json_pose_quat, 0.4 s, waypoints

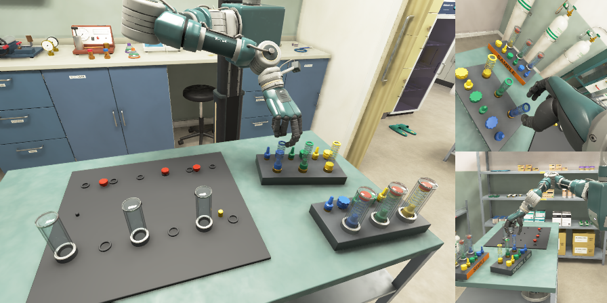R 510 -143 153, 5 0 -100, 100 3 5, 40, tips 15 19 124, 24 74 126, 7 74 125, -10 40 66, -21 39 59. Base. Camera 952 -562 501, -72 39 -57, 45 89 4
{"arm": {"position": [0.510, -0.143, 0.153], "rotation": [0.016, 0.696, 0.717, 0.017], "gripper": 0.040, "thumb": [0.015, 0.019, 0.124], "index": [0.024, 0.074, 0.126], "middle": [0.007, 0.074, 0.125], "ring": [-0.010, 0.040, 0.066], "little": [-0.021, 0.039, 0.059]}, "base": [0.000, 0.000, 0.000]}

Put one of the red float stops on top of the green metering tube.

{"arm": {"position": [0.505, -0.160, 0.182], "rotation": [0.015, 0.693, 0.721, 0.017]}}
